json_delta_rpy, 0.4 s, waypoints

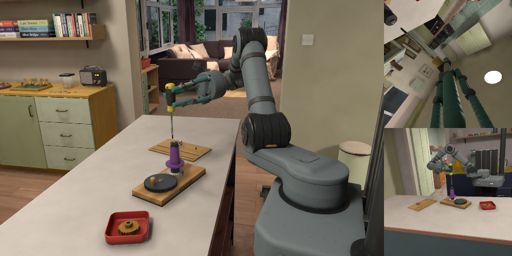R 499 -148 301, 38 92 -5, -92 38 -1, 40. Base. Camera 40 675 520, 41 -85 -33, -90 -43 -2

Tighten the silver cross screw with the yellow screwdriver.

{"arm": {"position": {"x": -2.4, "y": -5.5, "z": -11.4}, "rotation": {"roll": 0.2, "pitch": 0.0, "yaw": -0.3}, "grip": 0.24}}
